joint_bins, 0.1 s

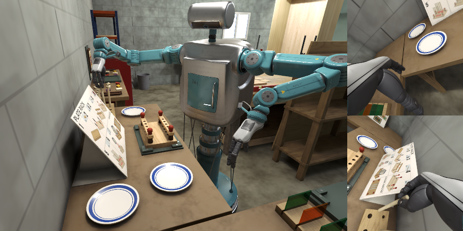R joints 73 67 -45 95 90 -78 -12, 524 -365 250, -3 0 -100, 81 59 -3, 2, tips 16 38 124, 24 52 125, 6 57 125. L joints 34 94 -48 134 44 -48 61, 401 369 105, 0 0 -100, -100 0 0, 96, tips 15 12 123, 21 -106 124, 4 -106 125. Torso joints 288. Base. Camera 1000 613 516, -67 -63 -39, -69 72 1

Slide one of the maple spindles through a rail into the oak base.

131 125 126 140 126 124 145 1 128 128 128 128 128 128 128 128 128 128 128 128 128 128 128 128 255 128 128 128 128 128 128 128 128 128 128 128 128 128
